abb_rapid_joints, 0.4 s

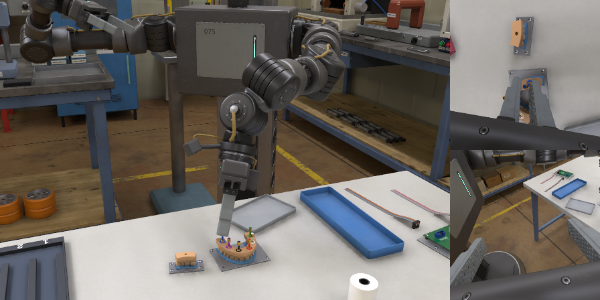R joints 75 63 -26 122 -66 51 -97, 379 -227 340, -8 90 -42, 99 13 10, 110. L joints 85 9 -63 34 -70 -31 26, 794 177 52, 47 -5 -88, -86 -27 -44, 12. Torso joints 607. Camera 1464 377 480, -89 -26 -37, -28 96 0
T_ROB_R: MoveAbsJ [75.2,63.4,-25.6,122.4,-65.6,50.9,-97.2], vmax, fine, tool0;
T_ROB_R: g_MoveTo 110.0;
T_ROB_L: MoveAbsJ [84.5,8.7,-62.8,34.1,-69.6,-31.3,26.3], vmax, fine, tool0;
T_ROB_L: g_MoveTo 12.3;
Set_torso [606.6];

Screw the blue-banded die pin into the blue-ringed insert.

T_ROB_L: MoveAbsJ [80.7,7.9,-47.6,33.4,-69.7,-43.7,72.8], vmax, fine, tool0;
